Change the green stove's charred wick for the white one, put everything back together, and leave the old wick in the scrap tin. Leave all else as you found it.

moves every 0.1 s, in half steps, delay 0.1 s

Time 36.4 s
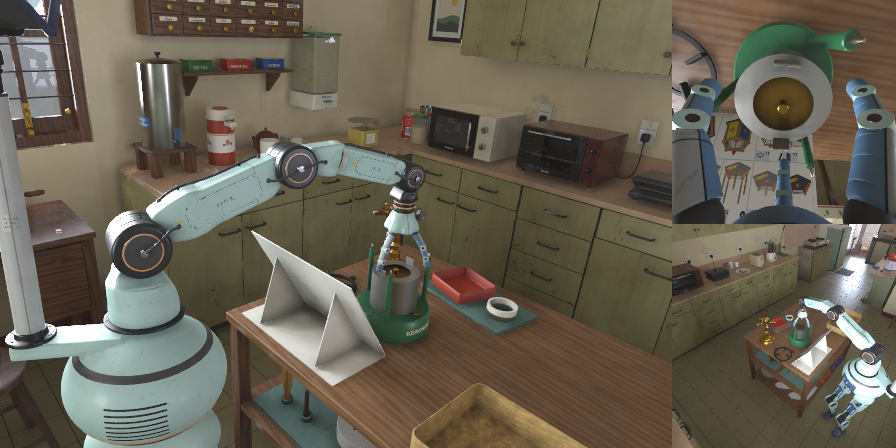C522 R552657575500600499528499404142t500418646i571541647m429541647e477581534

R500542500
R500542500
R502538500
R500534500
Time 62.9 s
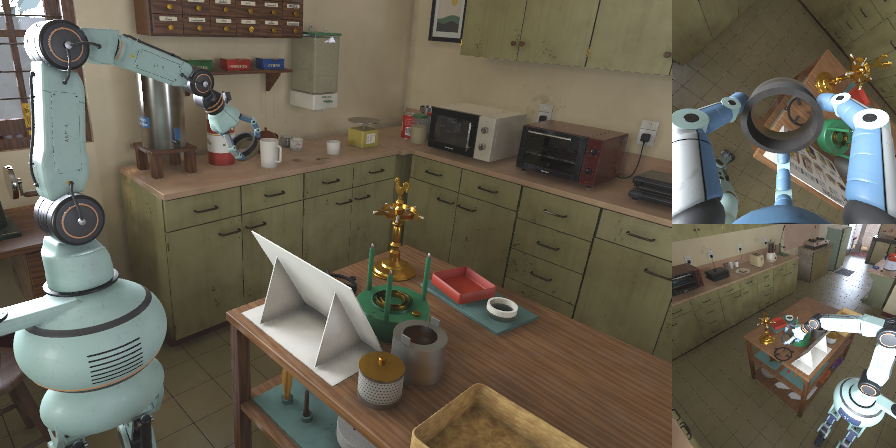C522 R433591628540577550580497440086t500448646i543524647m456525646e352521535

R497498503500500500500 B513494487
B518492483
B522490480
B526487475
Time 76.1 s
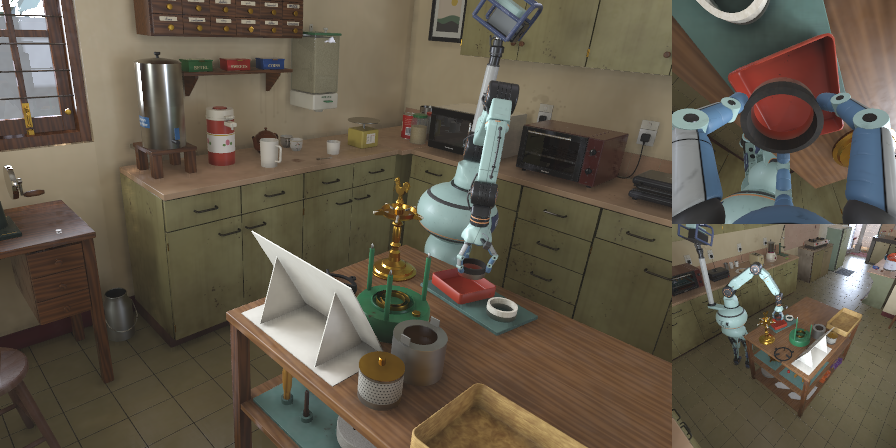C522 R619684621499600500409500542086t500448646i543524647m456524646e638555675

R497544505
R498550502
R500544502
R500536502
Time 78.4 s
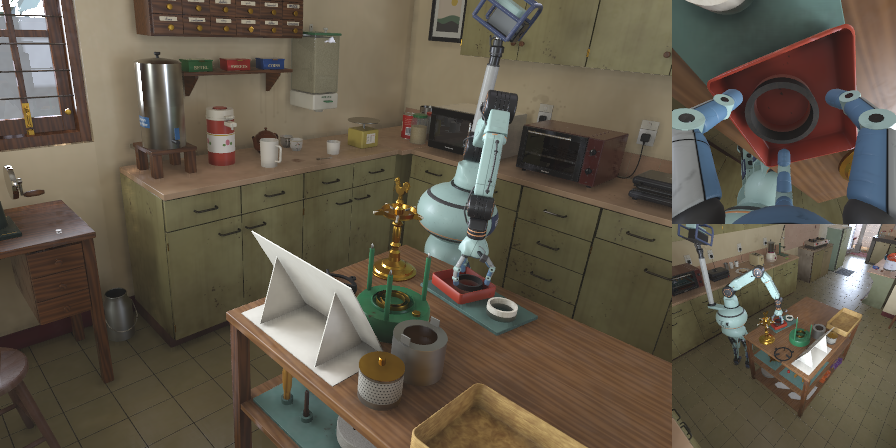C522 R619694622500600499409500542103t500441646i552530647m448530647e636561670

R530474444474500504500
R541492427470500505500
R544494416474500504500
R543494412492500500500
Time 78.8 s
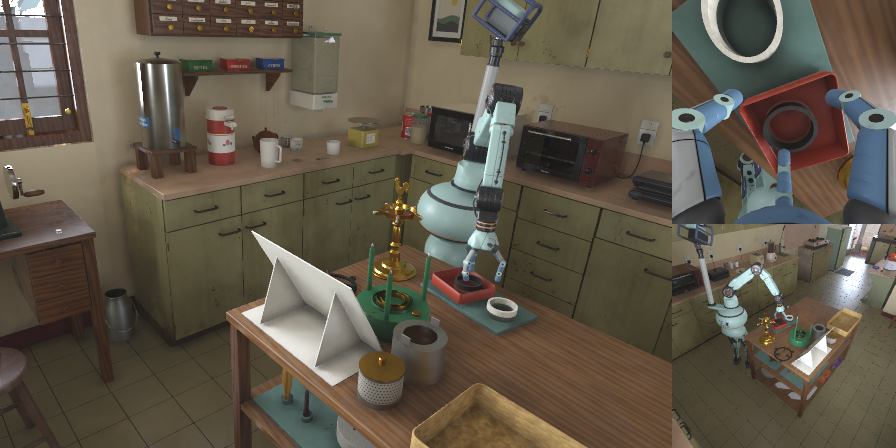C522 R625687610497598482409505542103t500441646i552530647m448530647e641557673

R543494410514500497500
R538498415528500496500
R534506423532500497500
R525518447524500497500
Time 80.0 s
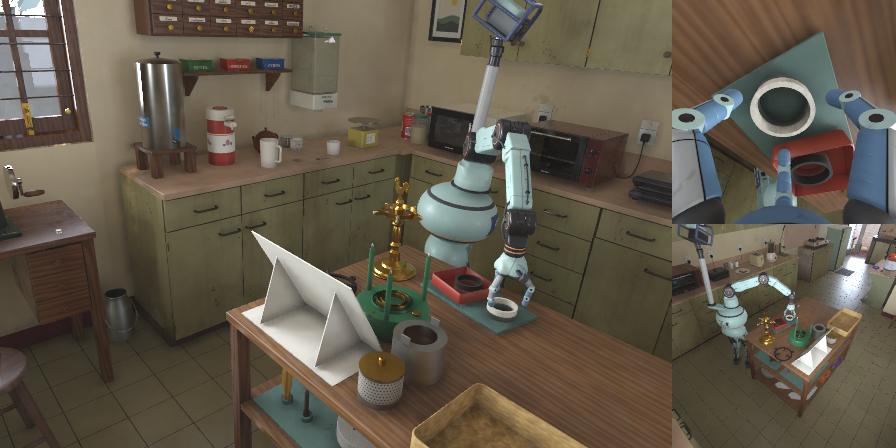C522 R637691585500600500409500542103t500441646i551530647m448530647e646583658

R502530508
R501532504
R500530502
R500524500
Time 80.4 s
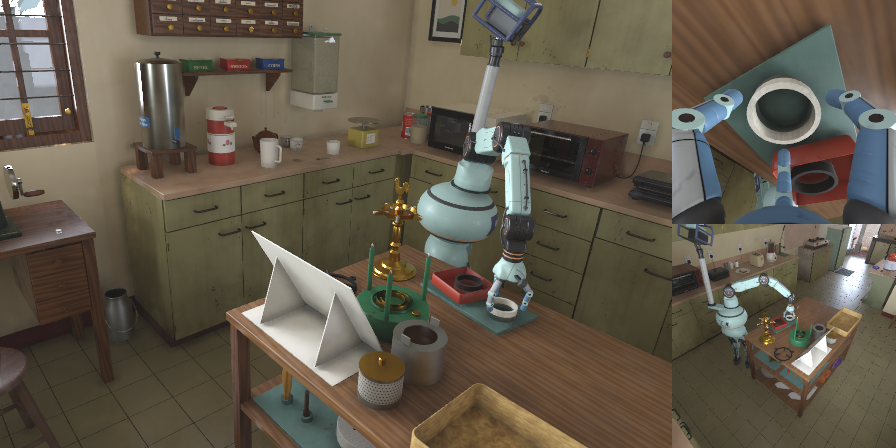C522 R637697586500600500409500542103t500441646i551530647m448530647e646586657

R500514500
hold
R500500500
Rt500505500i491495500m509495500
hold
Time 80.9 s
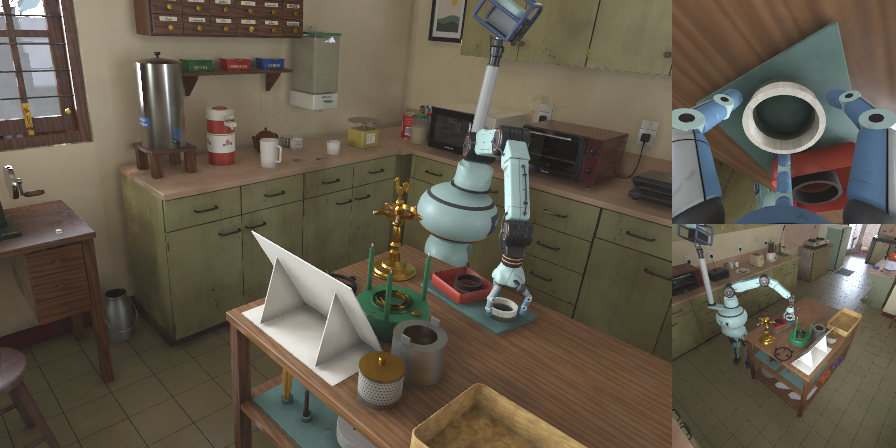C522 R638700586500600500409500542103t500441646i551530647m448530647e646588657

Ri497498500m504498500
Rt500502500i500500499m503498500
Ri501500500m499500500
Rt500502500
Rt500504500m499501500
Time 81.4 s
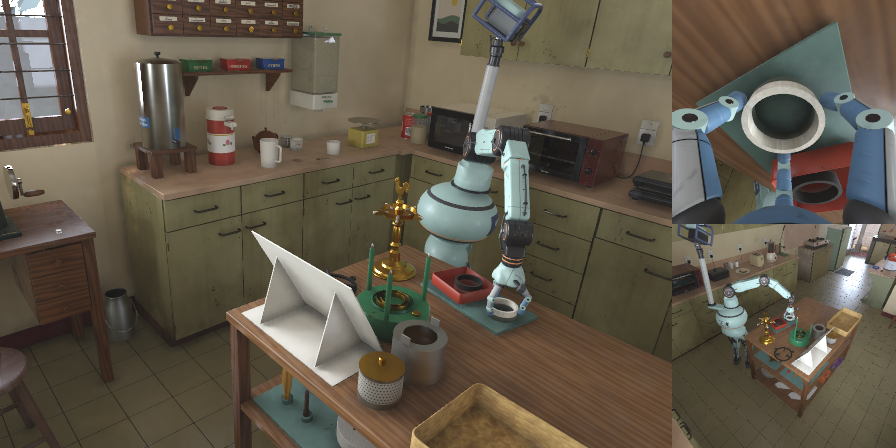C522 R637700586500600500409500542090t500446646i546527647m454526647e646588657

Rt500505500i493496499m507496499
Rt500519498i475485495m525486495
Rt500531493i460477487m539477486
Rt500530493i463479488m537479488
Rt500523495i470483492m529484492
Rt500517498i478487496m522487496
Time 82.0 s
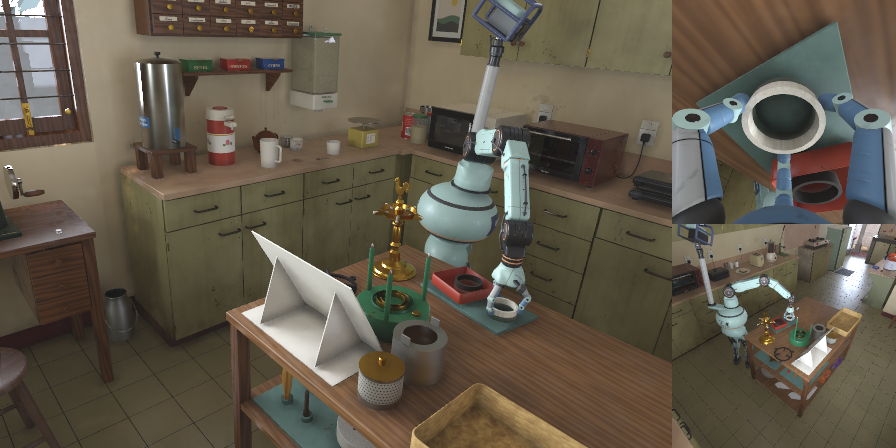C522 R637700586500600500409500542084t500450646i544525646m457525646e646588657

Rt500512499i483490498m516490498
Rt500509500i487492499m512493499
R500490500t500506500i491494499m510494499
R500474500t500507500i490494499
R500454500t500511499i486492498m514492498
R500432502498500500500t500514498i483490497m517490497
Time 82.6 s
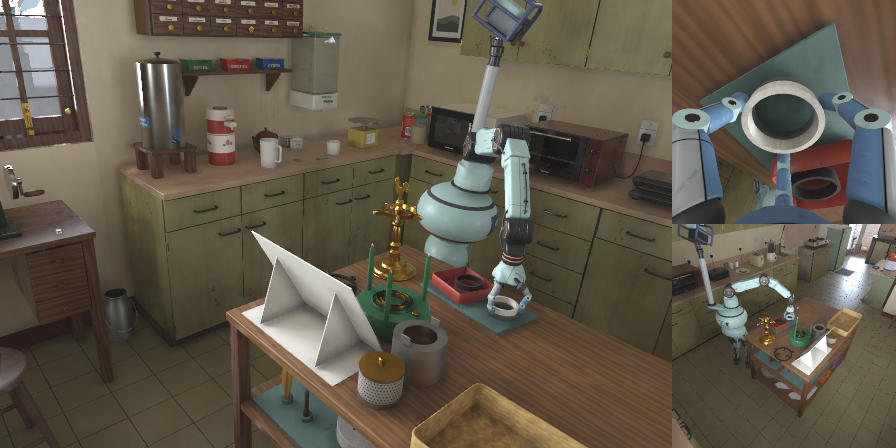C522 R637698586500600500409500542086t500448647i545525647m457524647e646586657

R501412504496500501500t500515498i482489497m518490497
R500400510494498501500
R499392515490496502500t500512499i484490498m516491498
R501390520486494503500t500511499i486491498m514491498
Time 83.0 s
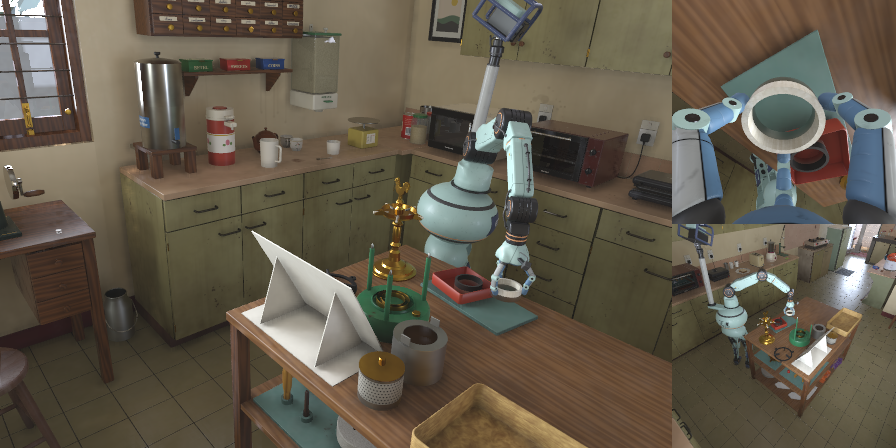C522 R638680587499600497409501542085t500449646i544525646m457524647e647572663

R500392527482492504500t500510499m513492498
R501394531481492504500i487492498
R499394533479492505500
R500394535477492505500
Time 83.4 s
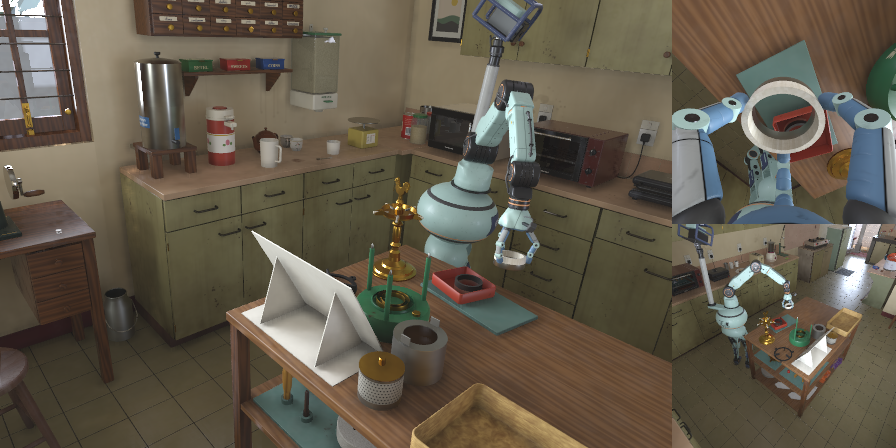C522 R638657592497599484407503537086t500448646i544525646m457524647e649551677

R500394535476490503500
R502394534476490503500
R501398533479492505500
R501396533477492505500
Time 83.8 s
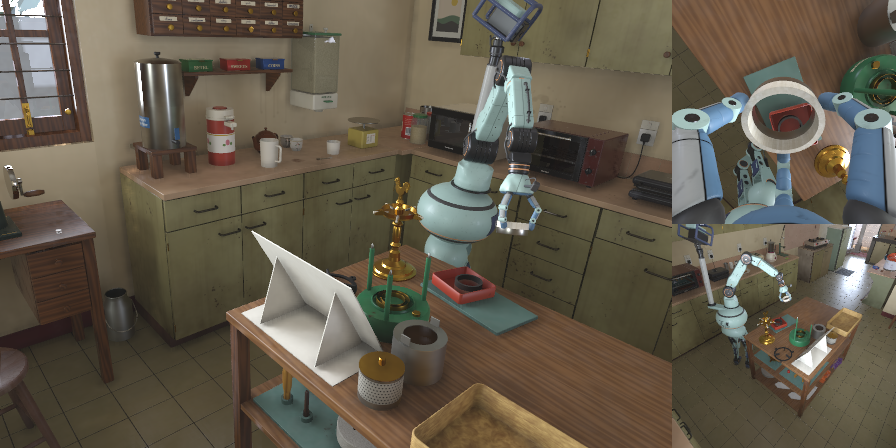C522 R638633600495594465405506529086t500448646i544525646m457524647e651534697

R501394533477490505500
R499396533477490505500
R499398531477492505500
R499404531479492505500
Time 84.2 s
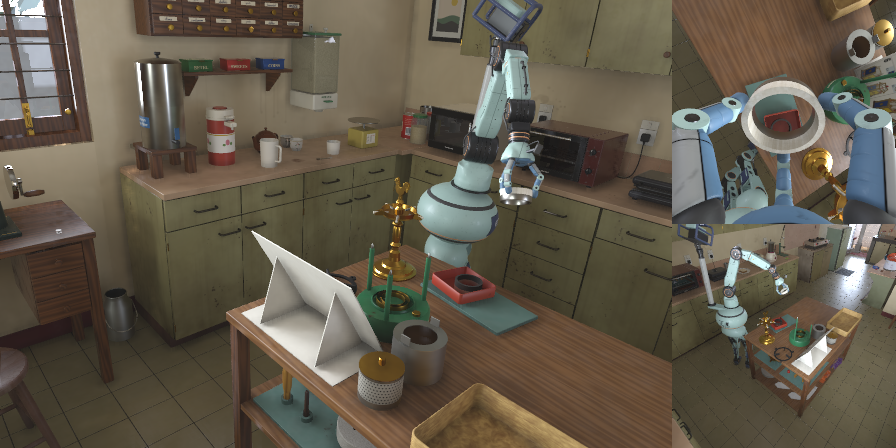C522 R638610606494586449403506521086t500448646i544525646m457524647e653525718

R500420527482492504500
R502444516488494503500
R500466508492498502500t500511499i487491498m513491498
hold
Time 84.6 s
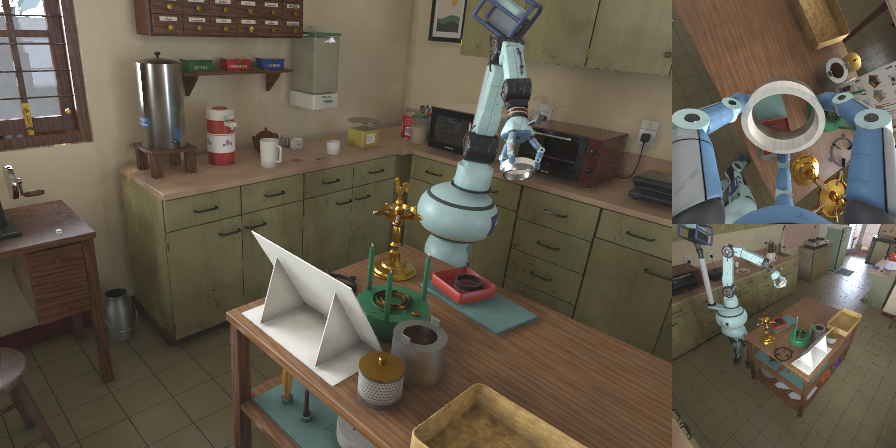C522 R638592612495578437401506515086t500448646i544525646m457524647e655521734

R500498500
hold
hold
B497502496
B488507485
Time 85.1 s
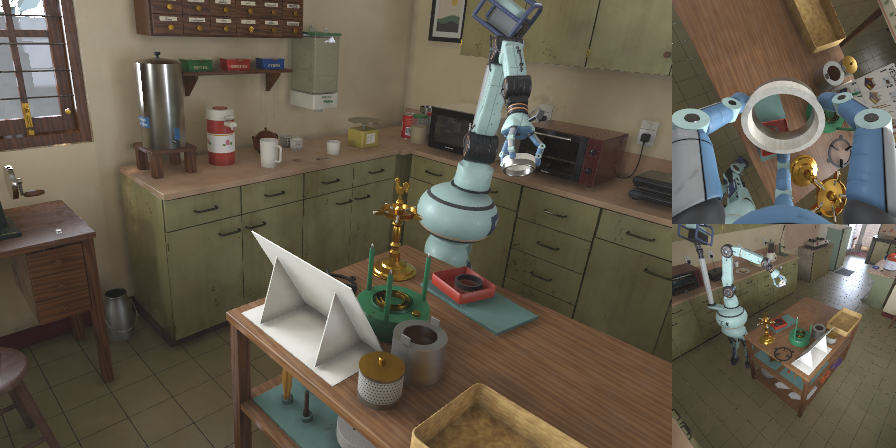C522 R638591612494577436401506515086t500448646i544525646m456524647e655521735

B476514470
B465521456
B456527444
B450531436
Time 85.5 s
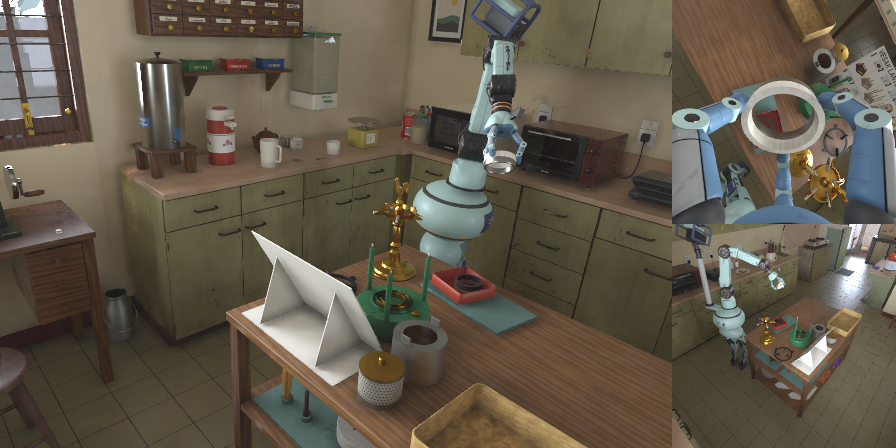C522 R622591621489577437403505523086t500448646i544525646m456524647e648521743

B448532433
B450531435
B454529440
Ri488490499 B461524450
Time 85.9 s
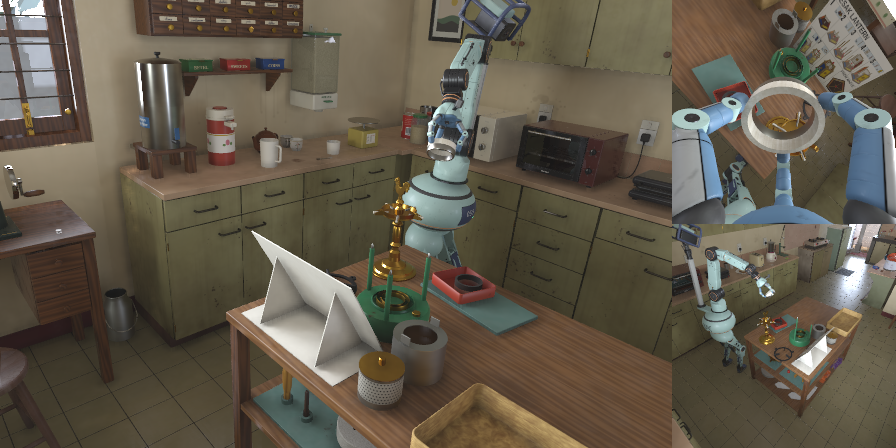C522 R583591652478577440409506542086t500448646i544525646m456524647e634521765

B472517464
B484510478
B495502494
Rt500512499i486490498m513491498 B497498504
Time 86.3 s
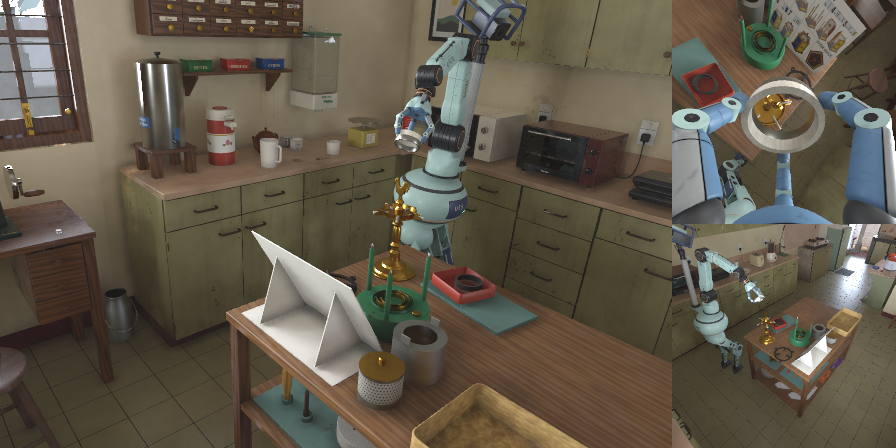C522 R564590675471577443415506552086t500448646i545524647m457524646e627521780

B493495510
B487493515
B481491520
B476489525
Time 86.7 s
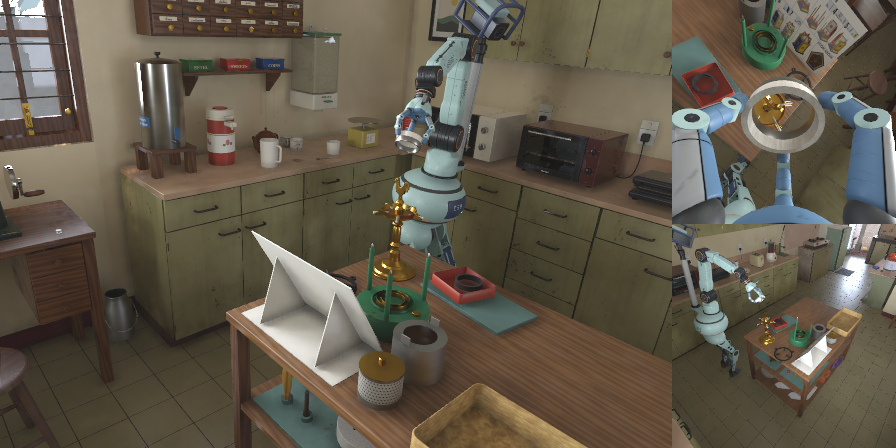C522 R565591672472577443414505550086t500448646i545524647m457524646e624521781

B472486530
B468484536
B464482540
B460479544
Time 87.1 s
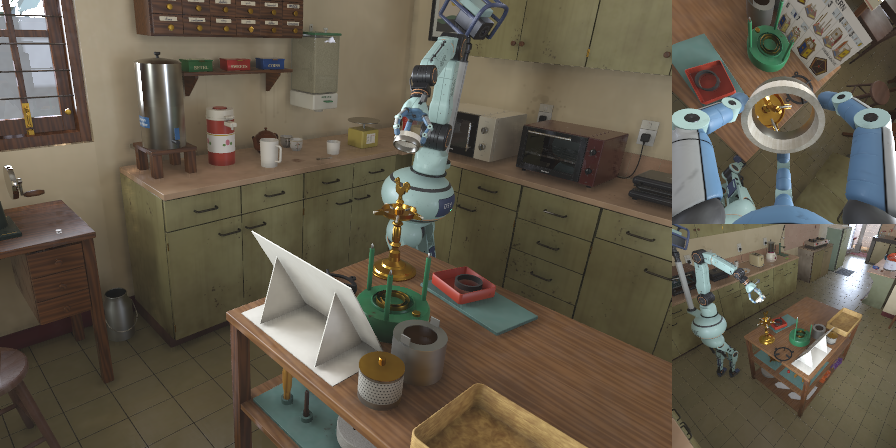C522 R563591671477577440409505542086t500448646i545524647m457524646e613521785

B456476549
B453475553
B450473556
R500500500500498498500 B447471560
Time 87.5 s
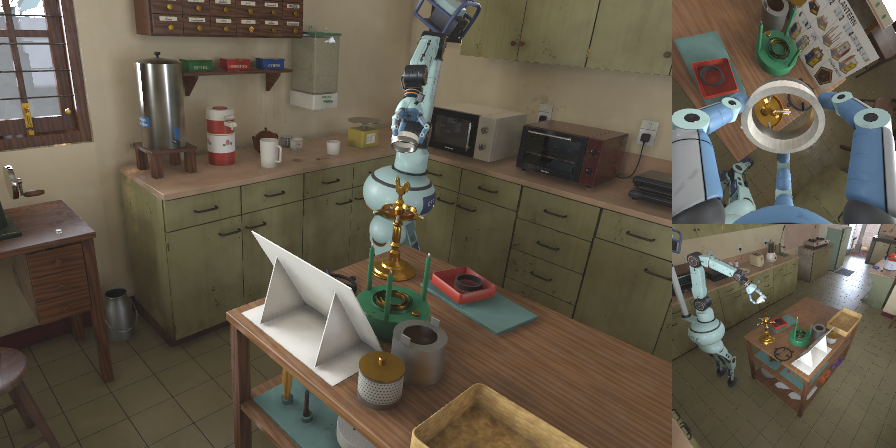C522 R560591669486577437404506529086t500448646i545524647m457524646e593521789

Ri486491498m513490498 B444469563
B442468566
B440467568
B439466569
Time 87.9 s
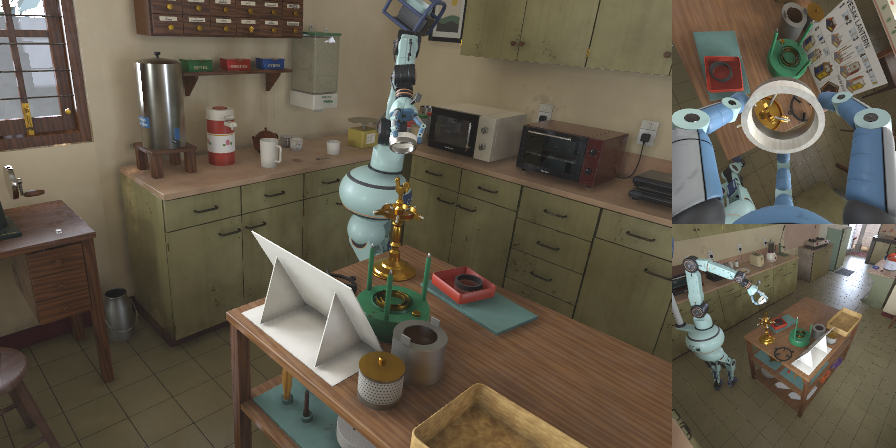C522 R558591666499577436401506509086t500448646i545524647m457524646e568521789

B436464572
B436464573
B435464574
B434463575
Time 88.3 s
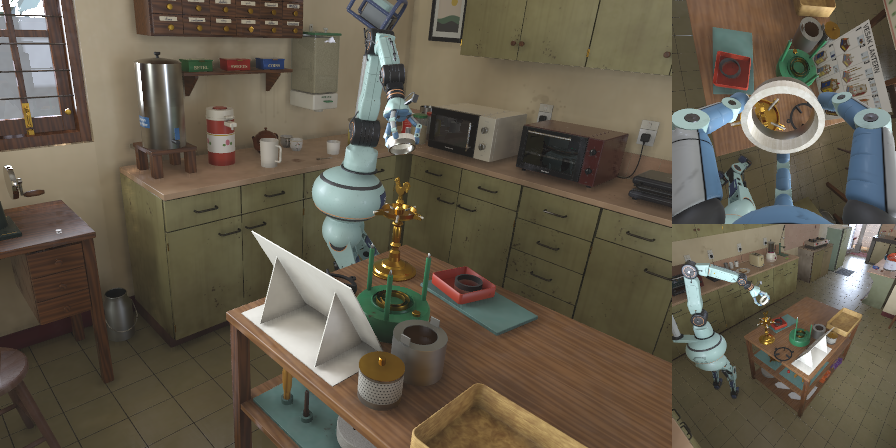C522 R556591661512577437401506488086t500448646i545524647m456524646e540521784

B436464573
B437464572
B436464573
B438466570
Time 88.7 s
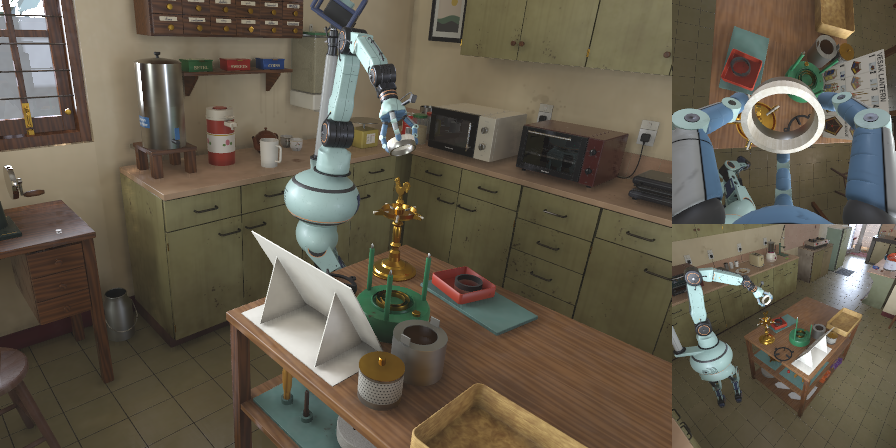C522 R556591656526577441406506466086t500448646i545524647m456524646e512521772

B440467568
B440467568
B444469563
B445470562
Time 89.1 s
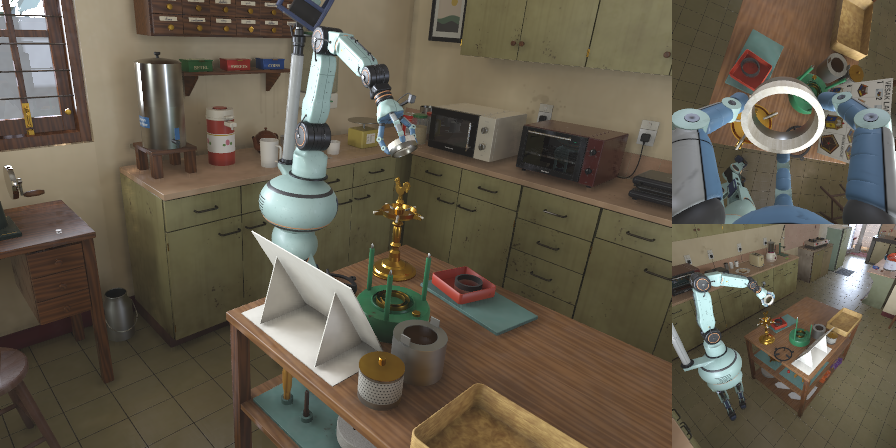C522 R556591651538577448415506447086t500448646i545524647m456524646e489521756

B448472559
B452474554
B455476550
B457477548
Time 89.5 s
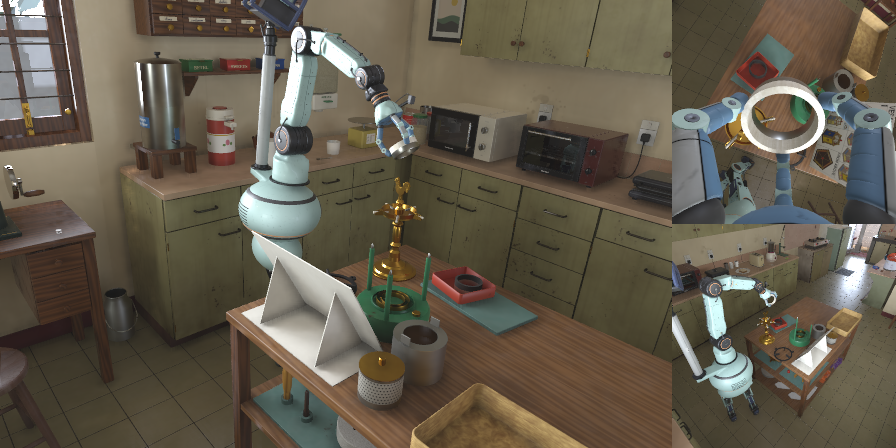C522 R557591647547577456426506433086t500448646i545524647m456524646e473521738

B462480543
B465482539
Ri487490498m513490498 B470485534
B475487528
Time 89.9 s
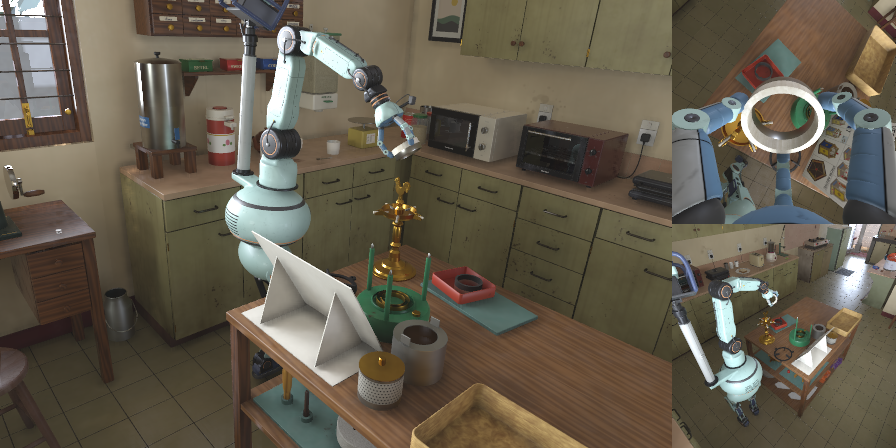C522 R558591644552577463436506424086t500448646i545524647m456524646e463521723

B479489523
B483492518
B489495513
B494497507
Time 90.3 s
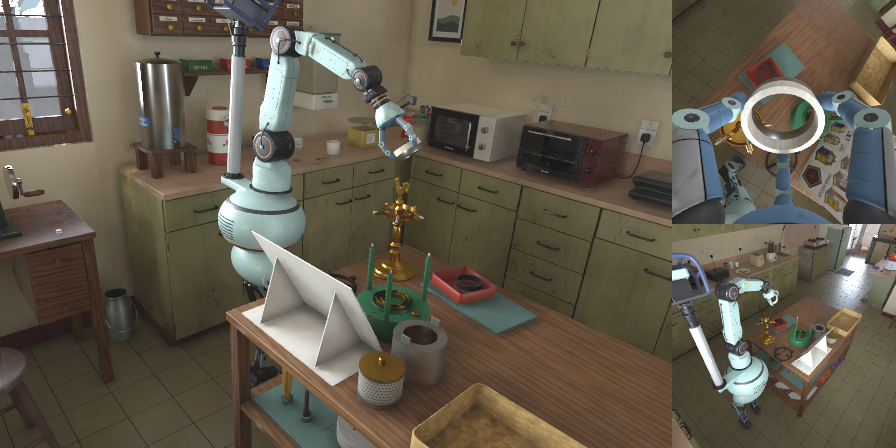C522 R559591643555577467442506419086t500448646i545524647m456523646e458521715

B497499503
B496502503
B493504508
B487506514
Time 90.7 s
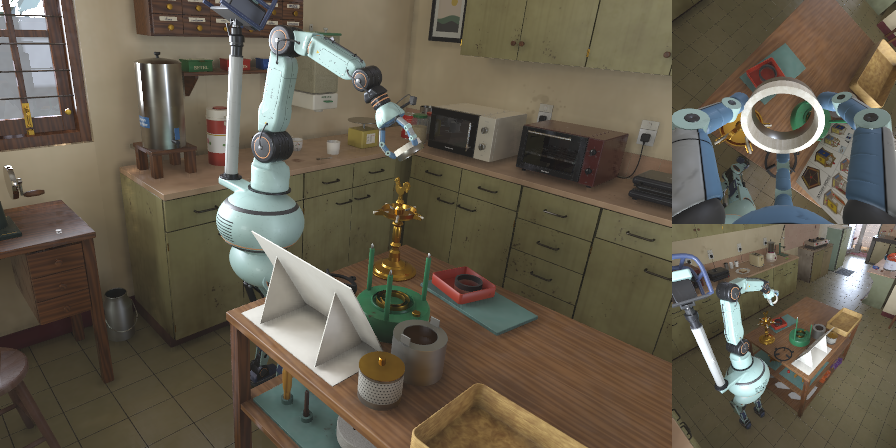C522 R560591643555577467443506418086t500448646i545524647m456523646e457521713

B482508518
B478510523
B474511528
B469513532
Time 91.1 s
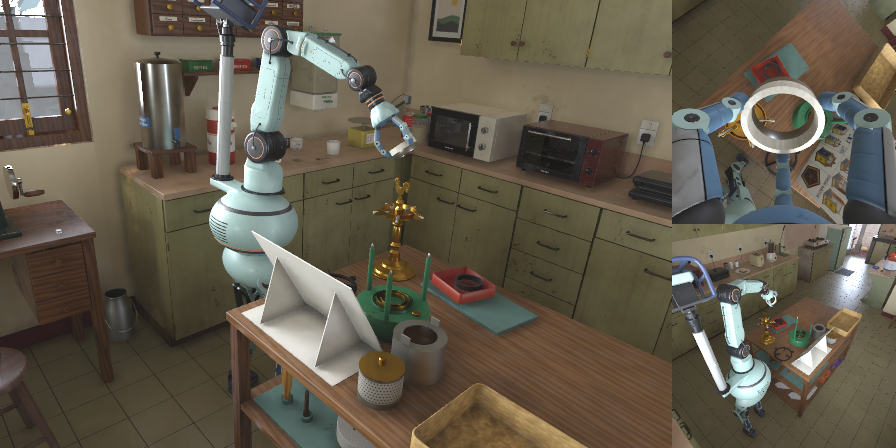C522 R555591647557577470447506415086t500448646i545524647m456523646e449521712

B464515537
B461517541
B458518545
B454520548
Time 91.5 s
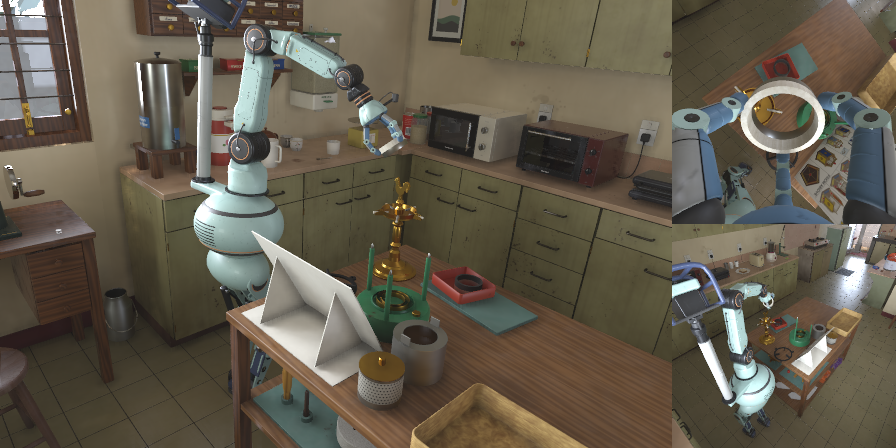C522 R547591654560577477457506410086t500448646i545524647m456523646e434521707

B449521553
B447522555
B445523558
B441524562
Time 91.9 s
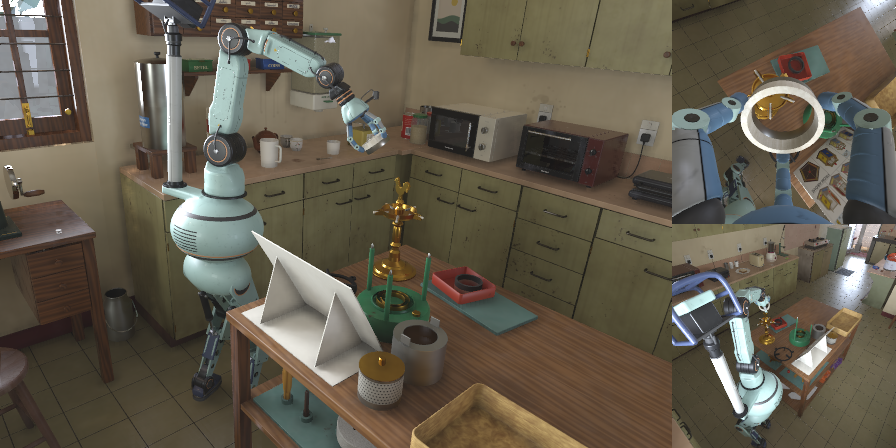C522 R533591663563577486471506404086t500448646i545524647m456523646e414521698

B438525565
B436526566
B434527568
B433527570
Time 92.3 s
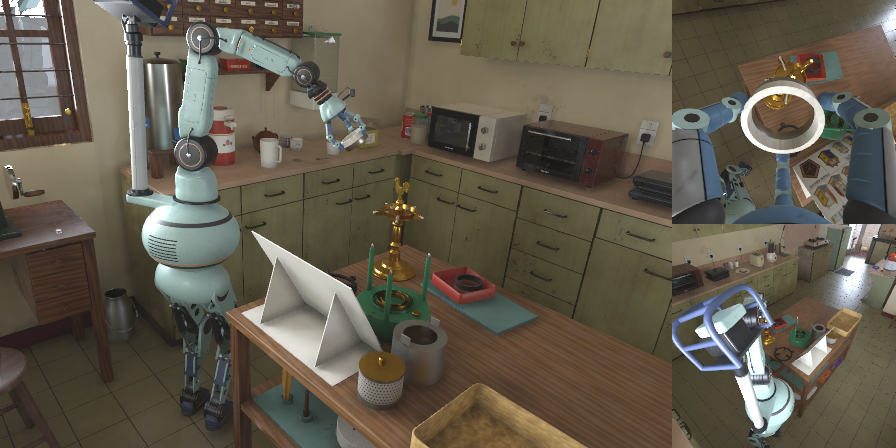C522 R514591671564577498490506401086t500448646i545524647m456523646e391521682

B433527570
B432527571
B431527572
B430527572
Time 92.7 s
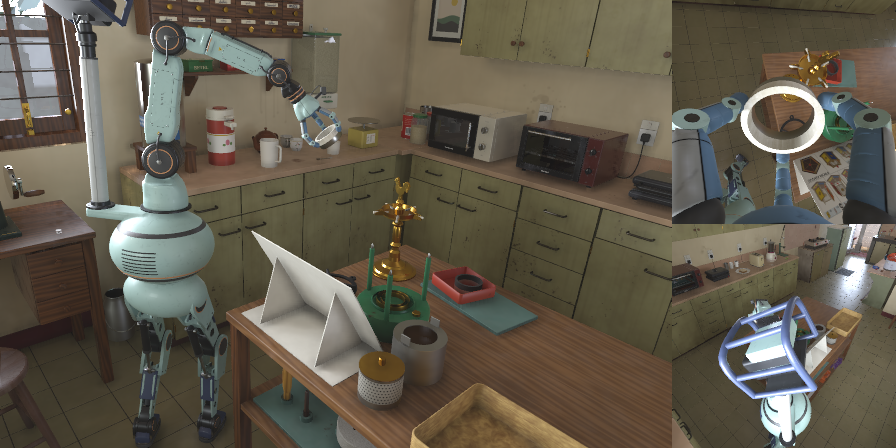C522 R492591675563577512511506401086t500448646i545524647m456523646e370521659

B431528572
B433527570
B432527571
B433527570
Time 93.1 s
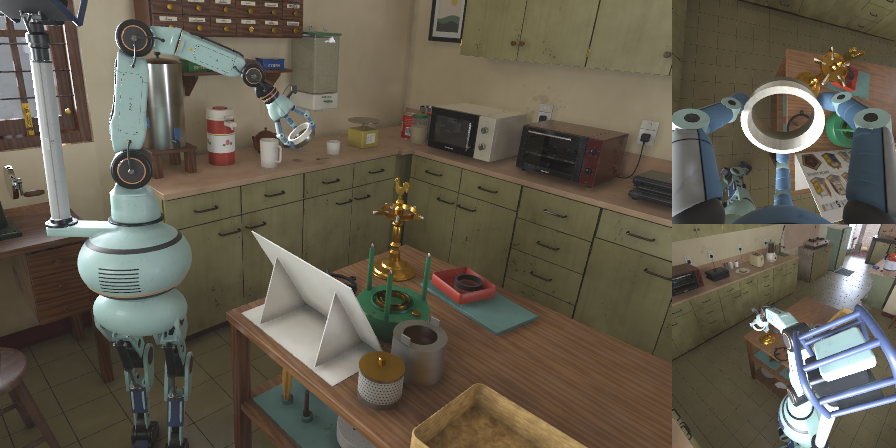C522 R470591674559577525533506406086t500448646i545524647m456523646e353521632

B435527568
B437526565
B440524563
B441524561
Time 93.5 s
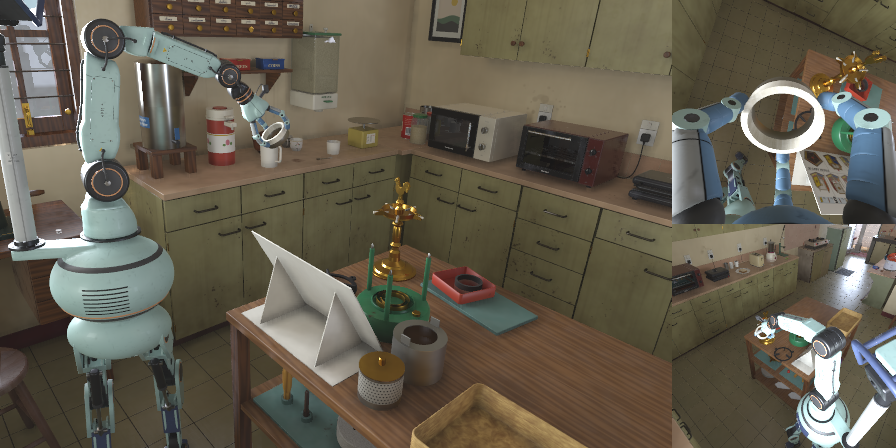C522 R448591669552577537551506414086t500448646i545524647m456523646e343521604

B443523560
B447522555
B449521553
B453520550
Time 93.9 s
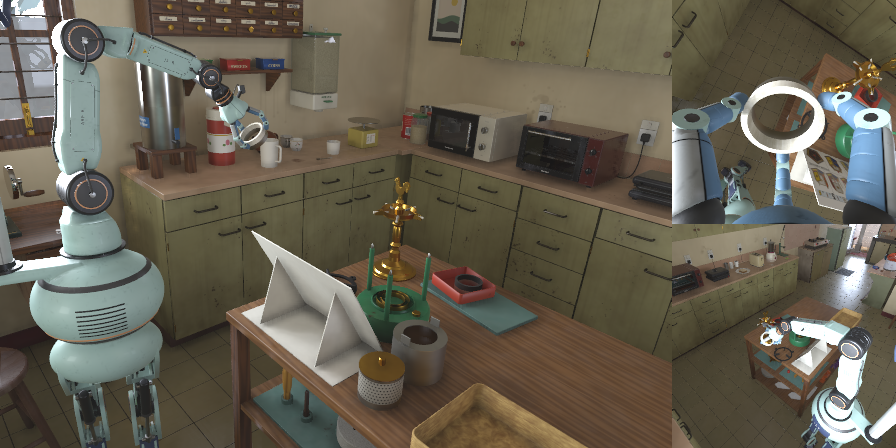C522 R432591661545577546566506425086t500448646i545524647m456523646e340521578

B457519546
B462517540
B465515537
B469514533
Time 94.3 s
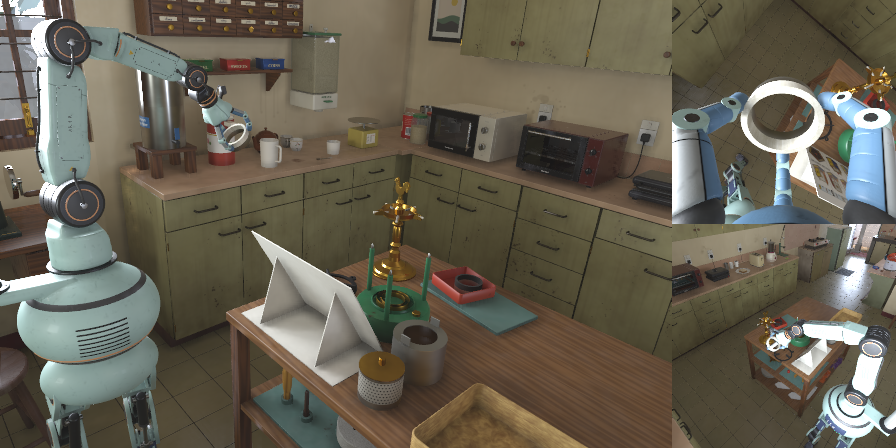C522 R420591653538577552576506435086t500448646i545524647m456523646e340521558

Ri487489498m512490498 B473512528
B477510524
B482508519
B487506514
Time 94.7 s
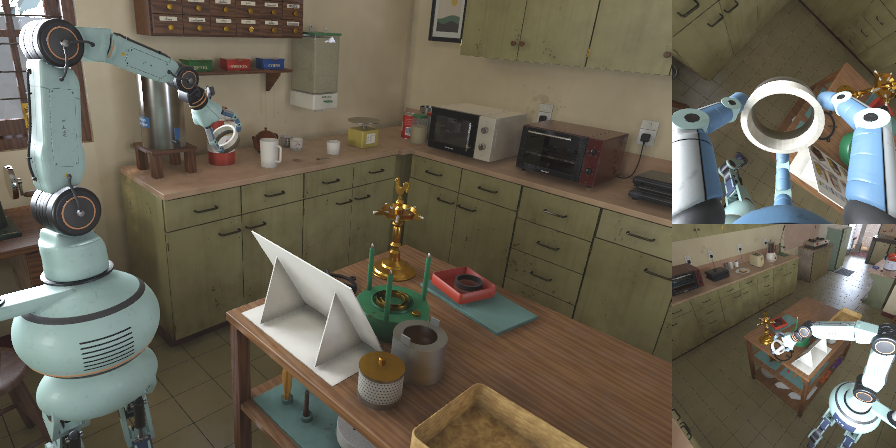C522 R413591647533577555581506442086t500448646i545524647m456523646e342521546

B492504509
hold
hold
hold
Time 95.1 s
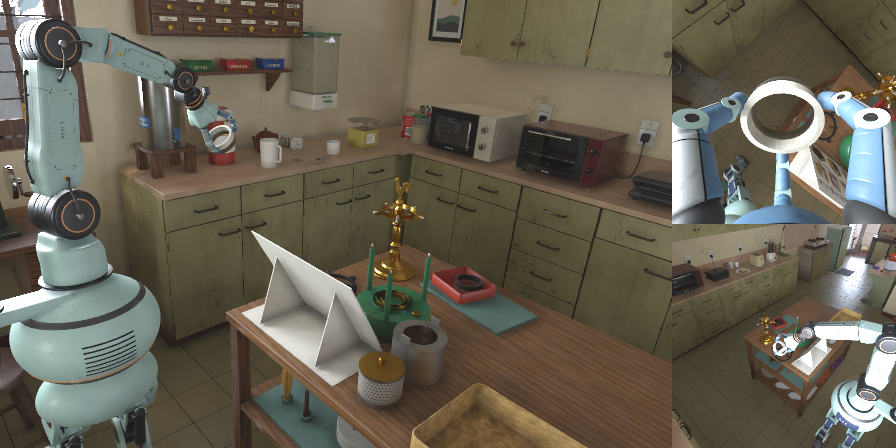C522 R411591645532577556583506445086t500448647i545524647m456523646e343521541

hold
hold
hold
B496498494
